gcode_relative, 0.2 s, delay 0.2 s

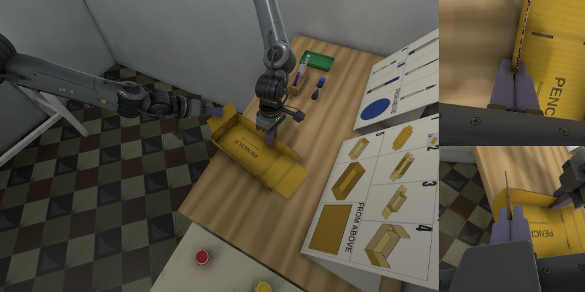R 264 -40 896, 57 64 -51, 75 -17 64, 5. L 457 -10 828, 22 -9 -97, -23 -97 4, 5. Base. Camera 530 -448 1445, -30 45 -84, 86 50 -4

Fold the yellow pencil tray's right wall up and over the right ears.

T1 G91 G1 X-1.7 Y0.1 Z-1.3 A-0.6 B-3.1 C0.3 S0.0
T2 G91 G1 X0.0 Y0.0 Z0.0 A0.0 B0.0 C0.0 S0.0
